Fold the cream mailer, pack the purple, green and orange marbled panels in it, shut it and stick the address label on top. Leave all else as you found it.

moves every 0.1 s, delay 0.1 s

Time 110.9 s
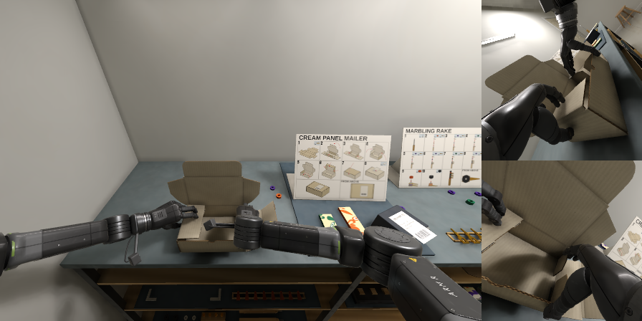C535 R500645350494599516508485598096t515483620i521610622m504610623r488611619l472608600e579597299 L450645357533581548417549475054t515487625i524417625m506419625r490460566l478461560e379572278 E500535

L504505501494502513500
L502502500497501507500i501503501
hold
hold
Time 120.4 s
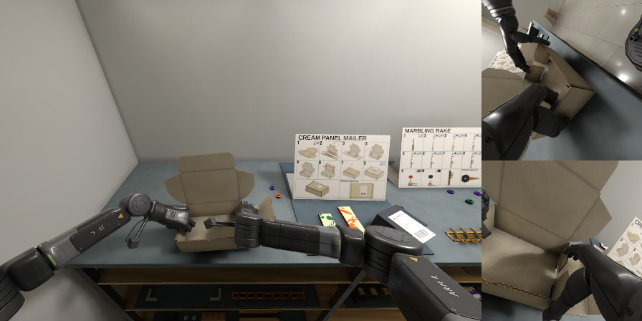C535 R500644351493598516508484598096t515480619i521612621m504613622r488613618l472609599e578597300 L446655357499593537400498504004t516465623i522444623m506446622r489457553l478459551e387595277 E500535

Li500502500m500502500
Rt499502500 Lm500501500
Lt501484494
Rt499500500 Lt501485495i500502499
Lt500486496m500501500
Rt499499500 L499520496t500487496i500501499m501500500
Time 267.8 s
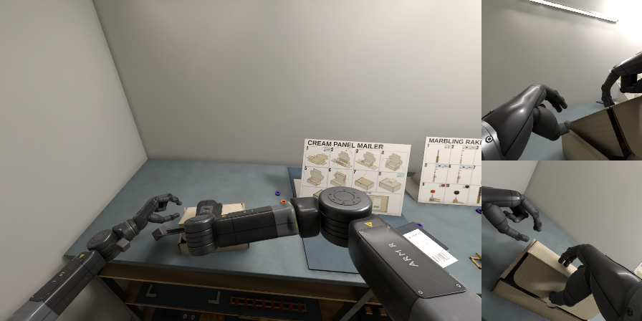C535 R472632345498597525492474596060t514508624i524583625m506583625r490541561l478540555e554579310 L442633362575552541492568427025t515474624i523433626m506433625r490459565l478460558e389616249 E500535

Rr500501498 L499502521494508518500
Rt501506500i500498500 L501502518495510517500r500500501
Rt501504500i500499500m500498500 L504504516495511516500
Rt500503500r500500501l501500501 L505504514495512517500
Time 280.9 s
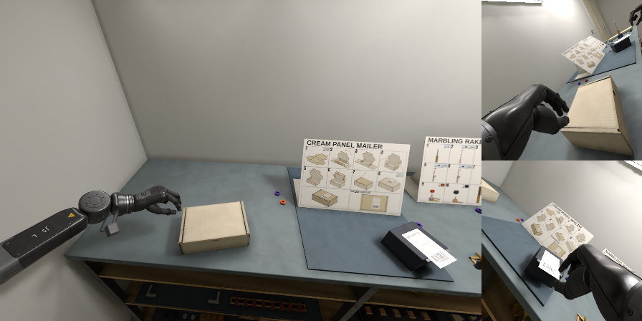C535 R659630304484587547472450582008t515530624i515563625m506544574r490541566l478539560e636545229 L443627355546586523431551448005t515463625i524444626m506443625r490460566l478461559e374587263 E500535

R497499502
hold
hold
hold
R498505502507500503500
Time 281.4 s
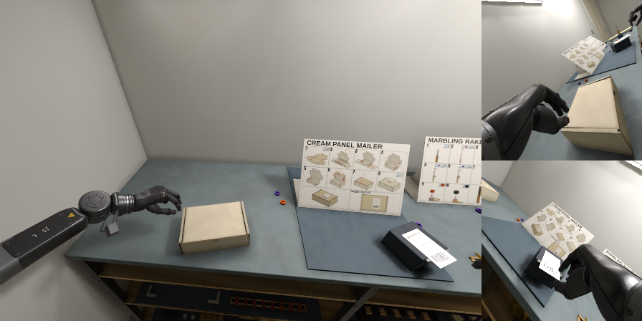C535 R659630304484587547472450582008t515530624i515563625m506544574r490541566l478539560e636545229 L443627355546586523431551448005t515463625i524444626m506443625r490460566l478461559e374587263 E500535

R498511504515500505500
R497517505519500506500
R498516506519500506500
R497517506519500507500
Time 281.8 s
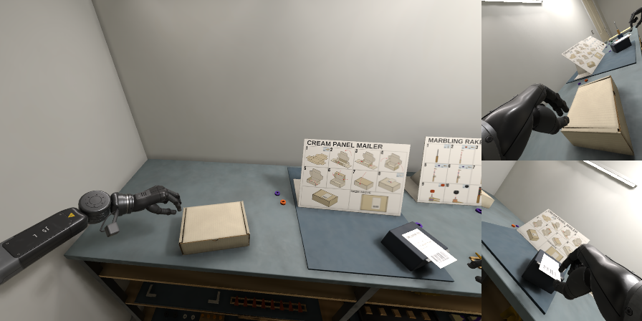C535 R658633306480577560475437573008t515530624i515563625m506544574r490541566l478539560e637554230 L443627355546586523432551448005t515463625i524444626m506443625r490460566l478461559e374587263 E500535

R497516507519500507500
R495515511519500506500
R494514515518500506500
R492511518515501505500
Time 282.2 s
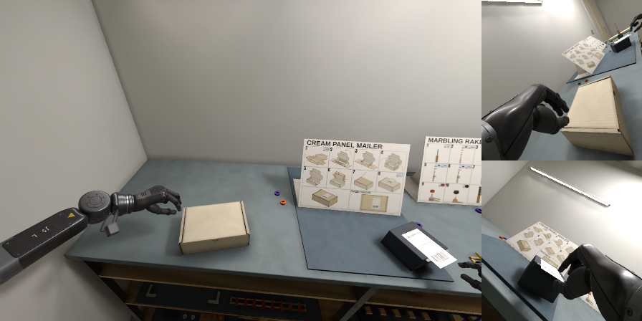C535 R657639309473557577481418554008t515530624i515563625m506544574r490541566l478539560e635574236 L443627355546586523431551448005t515463625i524444626m506443625r490460566l478461559e374587263 E500535

R491507520511501504500
R492503520507500502500
R493501518504500501500
R495500512
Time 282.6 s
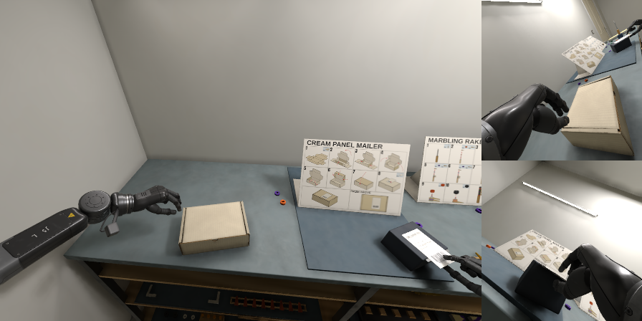C535 R654642317471542586486409540008t515530624i515563625m506544574r490541566l478539560e630589241 L443627355546586523431551448005t515463625i524444626m506443625r490460566l478461559e374587263 E500535

hold
hold
hold
hold
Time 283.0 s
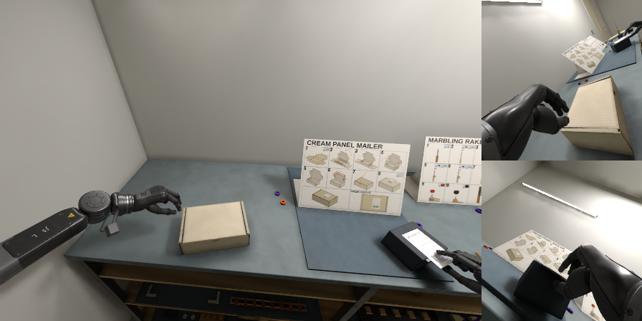C535 R653642320471541586487409539008t515530624i515563625m506544574r490541566l478539560e629590243 L443627355546586523431551448005t515463625i524444626m506443625r490460566l478461559e374587263 E500535

hold
Rt500505500i500496500
hold
Rt500505500
Rt500504500i500496500
Rt500504500i500496500
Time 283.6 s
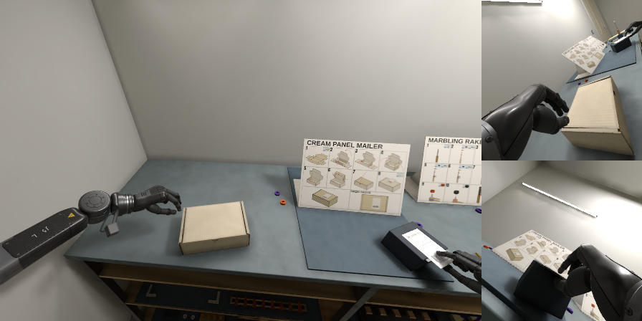C535 R653642320471541586487409539002t515535624i516559625m506543574r490541566l478539560e629590242 L443627355546586523431551448005t515463625i524444626m506443625r490460566l478461559e374587263 E500535

Rt500504500i500496500
Rt500504500i501495500
Rt500504500i500501500
Rt500501499i500497499
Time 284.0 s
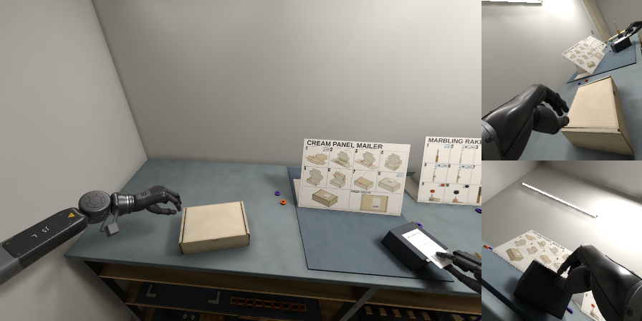C535 R653642320471541586487409539000t515539624i516556626m506543574r490541566l478539560e629590242 L443627355546586523431551448005t515463625i524444626m506443625r490460566l478461559e374587263 E500535

Rt501505498i501493497m500500499r500500499l500500499
Rt501509497i502488496m500500497r500500497l501500497
Rt501509497
Ri502490497m500500497r500500497l501501497
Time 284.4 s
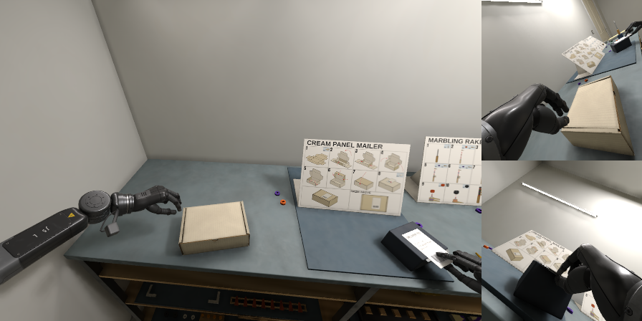C535 R653642320471541586487409539000t515540624i516555625m506544573r490541565l479539559e629590242 L443627355546586523431551448005t515463625i524444626m506443625r490460566l478461559e374587263 E500535

Rm500500497r500500497l501500498
R500494499502500501500m500500497l500500498
R500484497504500501500m500500497r500500497l500500498
R501473494506500502500
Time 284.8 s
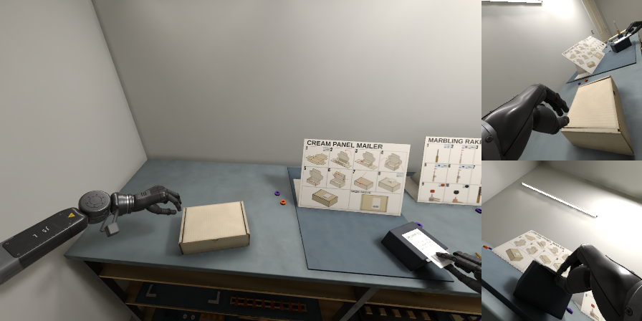C535 R653642320471540587487409538000t515540624i517554625m506544569r491540561l479540555e629590242 L443627355546586523431551448005t515463625i524444626m506443625r490460566l478461559e374587263 E500535

R503462489508500502500t502509497i500499499m500500497r499501497l500501498
R504457485508500502500t501509497i500497499m500500497
R505455482508500502500i501494498l500501498
R505462485506500502500i501492497m500501498r500501499
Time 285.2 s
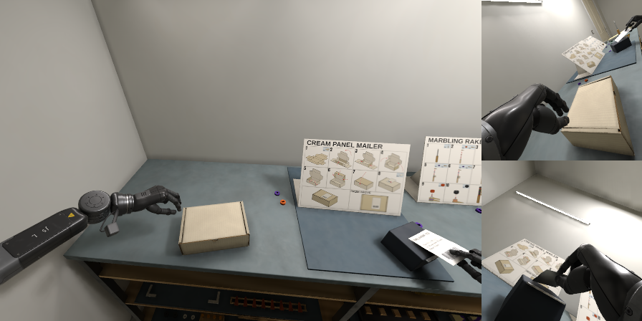C535 R654629316470531590490405530000t515540624i517551624m506544566r490541558l479541553e633582238 L443627355546586523431551448005t515463625i524444626m506443625r490460566l478461559e374587263 E500535

R502478492
R500493498501499501500
Rt501508498m500500499r500501499
hold
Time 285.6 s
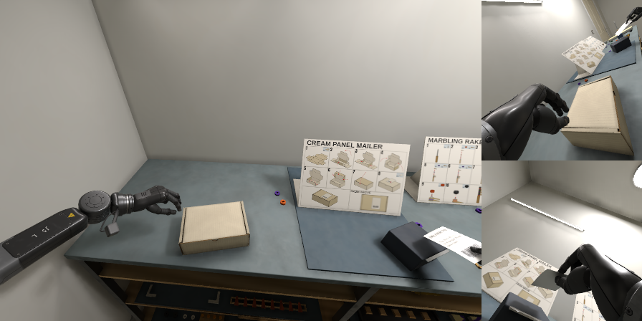C535 R656619313469526592491403525000t514539624i517550624m506545564r490542557l478541552e635574235 L443627355546586523431551448005t515463625i524444626m506443625r490460566l478461559e374587263 E500535

R495499501 L503500501
R475499505500501500500 L522504501500498500500
R453499510 L540508502
R439498513500502500500 L535507501500498500500
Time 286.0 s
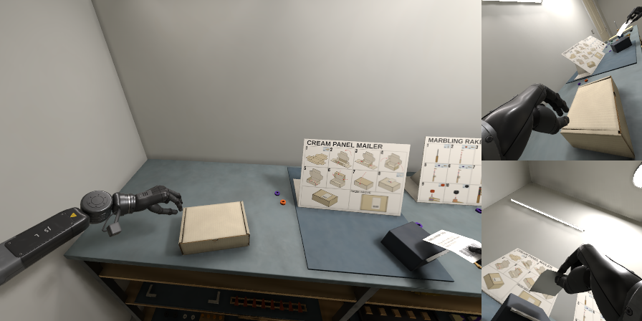C535 R653620313469526592492403525000t514539624i517550624m506545563r490542556l478541552e636573235 L446627355546586524432551447005t515463625i524444626m506443625r490460566l478461559e374588264 E500535

R436498514
R436497514500502499500
R435497513 L498500500
R437497513500501500500
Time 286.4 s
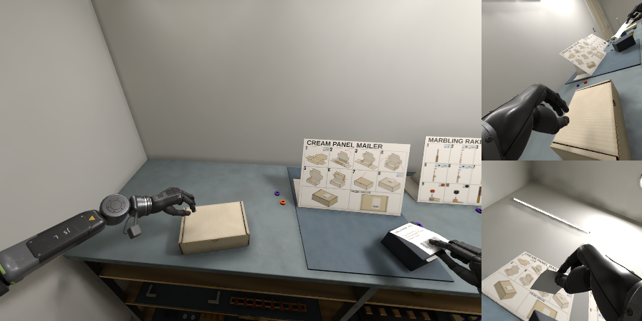C535 R629619319472526592493403525000t514539624i517550624m506545563r490542556l478541552e637565233 L455629355545586524433551446005t515463625i524443626m506443625r490460566l478461559e376588267 E500535

R437498513500501500500
R437498514500502500500
R437498514
R436498513500501500500e496522510
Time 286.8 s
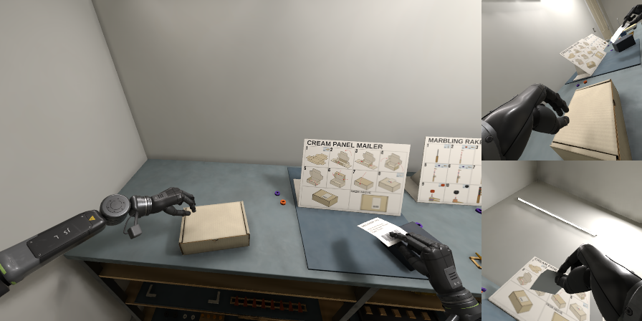C535 R605619324474526593493403525000t514539624i517550624m506545563r490542556l478541552e637567234 L455629355545586524433551446005t515463625i524443626m506443625r490460566l478461559e377589267 E500535

R437498513500501500500e494526513
R437498513500501500500
R438499513500502500500
R438499513
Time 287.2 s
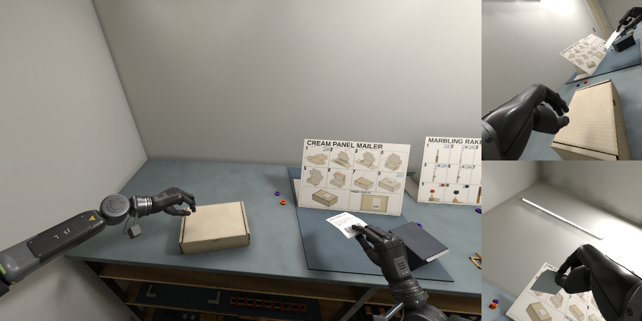C535 R581618330476526594494403525000t514539624i517550624m506545563r490542556l478541552e634578239 L455629355545586524433551446005t515463625i524443626m506443625r490460566l478461559e377589267 E500535

R439498513500501500500
R440498513500501500500e478540522
R441498512500502500500
R441499512
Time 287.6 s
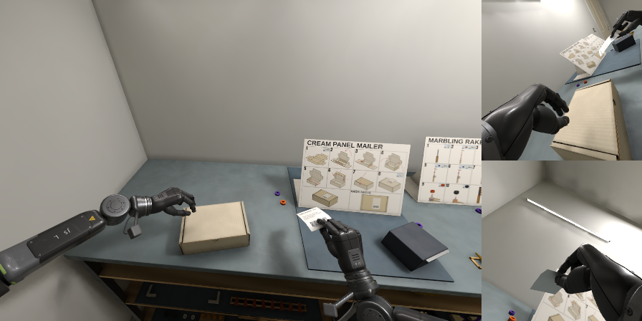C535 R557618335478526594494403525000t514539624i517550624m506545563r490542556l478541552e627594246 L455629355545586524433551446005t515463625i524443626m506443625r490460566l478461559e377589267 E500535

R443500512499501500500
R445501512499501499500
R447501511499502499500e461532523
R449501510498502500500e459528523
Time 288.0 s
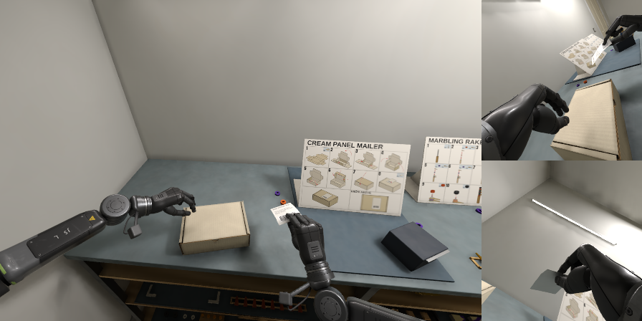C535 R535618340481527594494404526000t514539624i517550624m506545563r490542556l478541552e614610254 L455629355545586524433551446005t515463625i524443626m506443625r490460566l478461559e377589267 E500535

R450502510
R450502511498501500500t502507498i502492497l500501499
R451502510
R451501510498501500500
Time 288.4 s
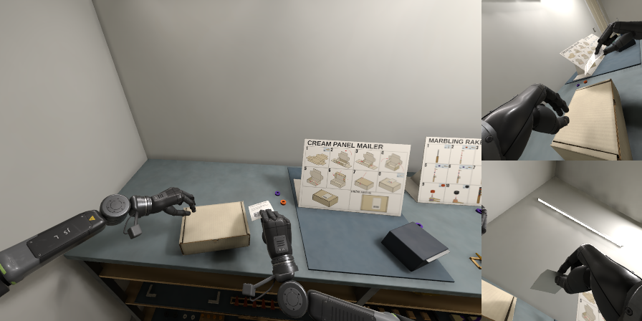C535 R515619344483529594495404528000t514539624i517550624m506545563r490542556l478542551e598620263 L455629355545586524433551446005t515463625i524443626m506443625r490460566l478461559e377589267 E500535

R452502510498501499500e453513517
R452501510498502499500e452509517
R452502510e451507516
R452501510499501500500e450505512
